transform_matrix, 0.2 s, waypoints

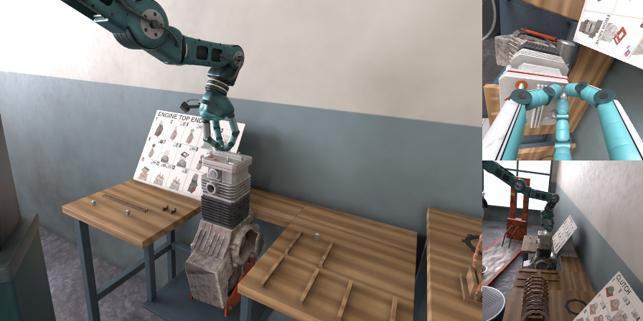R 345 -475 243, 11 -21 -97, 42 -88 23, 8, tips 0 -10 152, 11 6 152, -12 7 152. Base. Camera -464 -230 485, 89 -33 -32, -34 -94 4
matrix: 0.902 0.417 0.111 0.345 0.432 -0.878 -0.206 -0.475 0.012 0.234 -0.972 0.243; gripper: 0.008; thumb: 0.000 -0.010 0.152; index: 0.011 0.006 0.152; middle: -0.012 0.007 0.152
base: 0.000 0.000 0.000

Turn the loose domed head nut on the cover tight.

matrix: 0.994 -0.030 0.104 0.345 -0.011 -0.983 -0.185 -0.476 0.108 0.183 -0.977 0.244; gripper: 0.000; thumb: 0.000 -0.003 0.148; index: 0.002 0.000 0.146; middle: -0.002 0.000 0.146
